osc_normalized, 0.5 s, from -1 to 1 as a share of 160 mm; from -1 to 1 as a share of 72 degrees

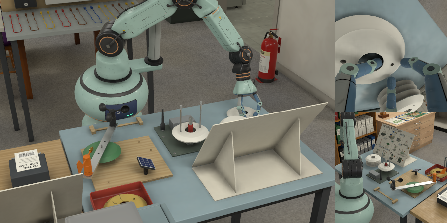R 328 473 25, 38 0 -93, 93 0 38, 42, tips 0 -29 146, 25 15 146, -25 15 146. Base. Camera 1753 -447 979, -81 32 -49, 37 93 0

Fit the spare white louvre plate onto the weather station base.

[0.001, 0.001, -0.020, 0.000, 0.000, 0.000, 0.70, 0.000, 0.032, -0.001, -0.018, -0.009, -0.002, 0.020, -0.015, 0.000, 0.000, 0.000, 0.000]
